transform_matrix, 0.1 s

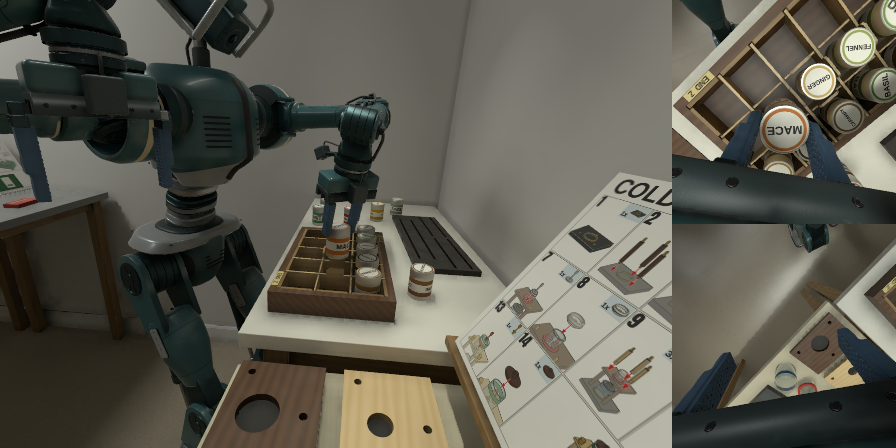R 258 -361 263, -1 0 -100, 26 97 0, 110. L 403 -22 137, -19 12 -98, 55 84 -1, 48. Base. Camera 649 -575 347, -39 86 -32, 90 43 5
right matrix: -0.966 0.259 -0.007 0.258 0.259 0.966 -0.001 -0.361 0.006 -0.002 -1.000 0.263; gripper: 0.110
left matrix: -0.814 0.549 -0.188 0.403 0.537 0.836 0.117 -0.022 0.221 -0.005 -0.975 0.137; gripper: 0.048
base: 0.000 0.000 0.000

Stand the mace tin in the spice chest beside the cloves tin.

left matrix: -0.814 0.549 -0.188 0.402 0.537 0.836 0.118 -0.022 0.222 -0.005 -0.975 0.116; gripper: 0.040
